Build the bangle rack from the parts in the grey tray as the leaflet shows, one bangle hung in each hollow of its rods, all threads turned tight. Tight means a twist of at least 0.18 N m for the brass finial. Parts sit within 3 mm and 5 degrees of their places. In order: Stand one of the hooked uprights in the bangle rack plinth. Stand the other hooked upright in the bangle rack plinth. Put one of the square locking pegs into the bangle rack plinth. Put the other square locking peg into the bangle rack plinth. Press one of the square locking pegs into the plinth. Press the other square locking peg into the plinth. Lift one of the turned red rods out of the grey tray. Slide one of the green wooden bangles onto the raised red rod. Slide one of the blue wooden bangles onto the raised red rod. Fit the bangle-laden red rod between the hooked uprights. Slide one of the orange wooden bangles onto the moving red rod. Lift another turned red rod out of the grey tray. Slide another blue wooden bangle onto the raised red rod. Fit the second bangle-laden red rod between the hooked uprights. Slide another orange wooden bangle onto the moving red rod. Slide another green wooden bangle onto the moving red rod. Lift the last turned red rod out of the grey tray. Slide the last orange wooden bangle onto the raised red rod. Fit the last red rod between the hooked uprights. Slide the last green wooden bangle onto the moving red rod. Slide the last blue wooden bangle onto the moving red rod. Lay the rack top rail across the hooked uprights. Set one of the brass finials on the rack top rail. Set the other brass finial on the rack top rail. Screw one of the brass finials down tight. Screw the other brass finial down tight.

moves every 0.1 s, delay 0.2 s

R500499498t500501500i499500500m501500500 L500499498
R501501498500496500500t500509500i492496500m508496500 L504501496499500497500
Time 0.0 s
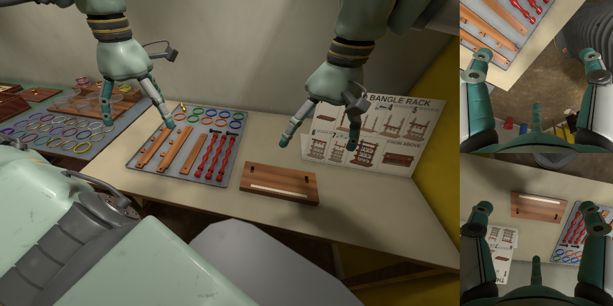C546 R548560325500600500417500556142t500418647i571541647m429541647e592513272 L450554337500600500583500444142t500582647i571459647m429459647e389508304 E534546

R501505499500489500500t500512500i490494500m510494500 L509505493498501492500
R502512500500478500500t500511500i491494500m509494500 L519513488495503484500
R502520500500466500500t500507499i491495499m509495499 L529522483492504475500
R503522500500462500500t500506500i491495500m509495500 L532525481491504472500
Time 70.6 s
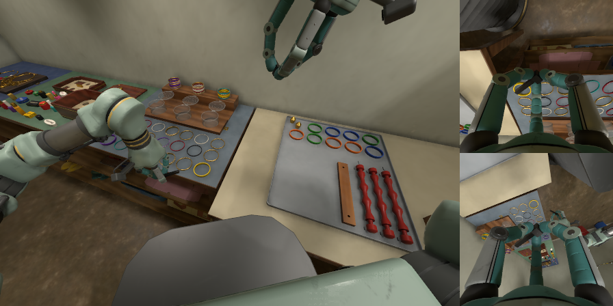C549 R522528326470595504411473463013t500486646i513507646m488507646e601500301 L445609324504600500401504489013t500515646i512494646m488493646e384567290 E490548

B499499499
B495492492
B488479479
B480466467
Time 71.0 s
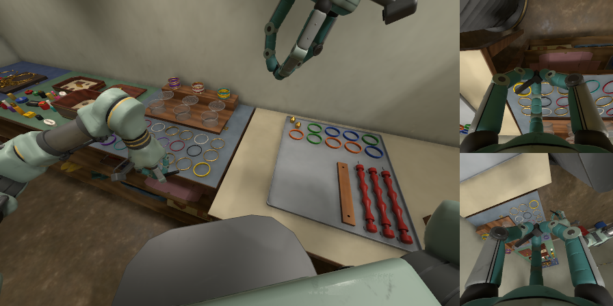C549 R522528326470595504411473463013t500486646i513507646m488507646e601500301 L445609324504600500401504489013t500515646i512494646m488493646e384567290 E490548

B475460461
B475461463
B481470471
B490484484
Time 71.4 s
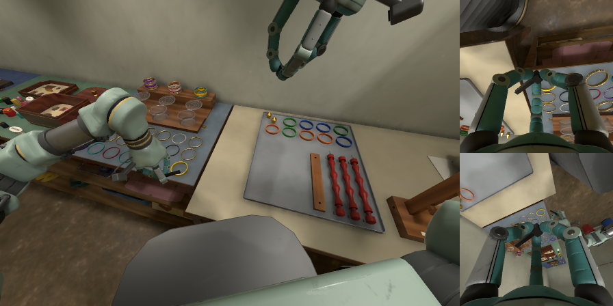C549 R524528325469595504411473463013t500486646i513507646m488507646e598500302 L446609323504600500401504489013t500515646i512494646m488493646e381567289 E490548

R486500503500500498500 B496490490
B496482485
R499500501 Lt499491495i489505494m513508492 B492468472
B489457463
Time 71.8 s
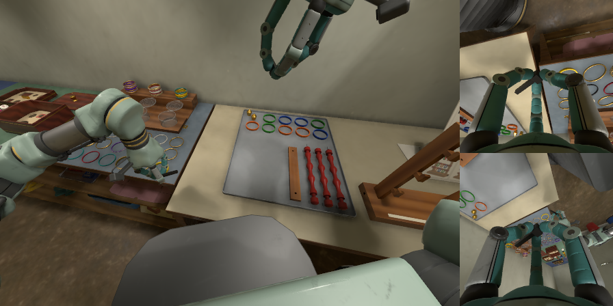C549 R521528326471595504411474463013t500486646i513507646m488507646e599499303 L444609325504600500401504489013t500515646i512494646m488493646e382567289 E490548

B487453461
B489460467
B493476480
Ri489497495m512493493 B498489491
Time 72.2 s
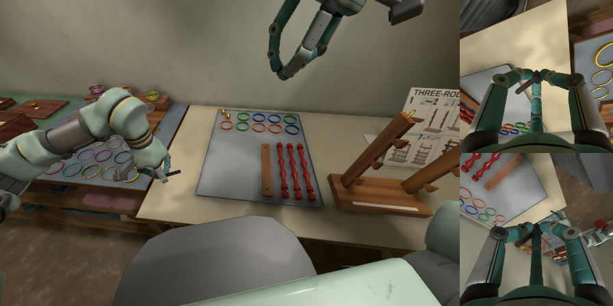C549 R524529325469595504411473463013t500486646i513507646m488507646e597500301 L446608324503600500401503489013t500515645i512493646m488493646e379566289 E490548

B498487488
B496473475
B494459463
Lt499491496 B493452459
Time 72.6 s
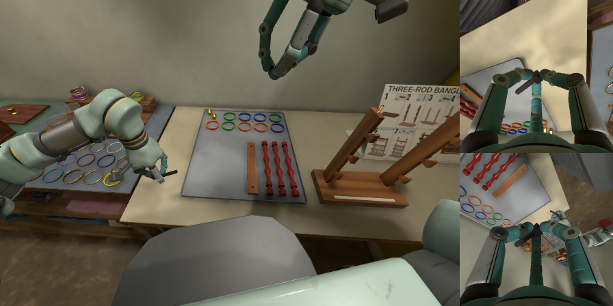C549 R521528326472596504410475463013t500486646i513507646m487507646e601499303 L445610324506600500401506489013t500515645i512493646m488493646e385567288 E490548

B493455463
B495468474
Rt500508496i488496494m513493492 B498485488
B499490490
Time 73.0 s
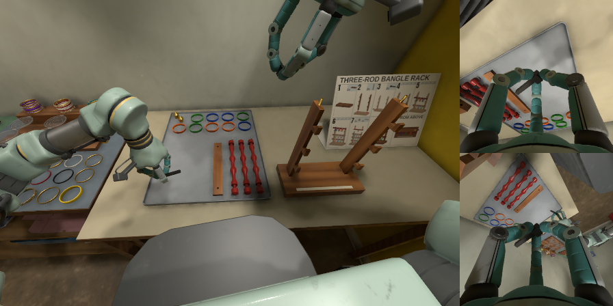C549 R523529326468595504411472463013t500486646i513507646m487507646e595500301 L444608324502600500401502489013t500515645i512493646m488493646e378566289 E490548

Rm514492492 B499480481
Rt500508496i487496494 B498464467
Rt500509496 B497454459
Ri487495493 B497454460
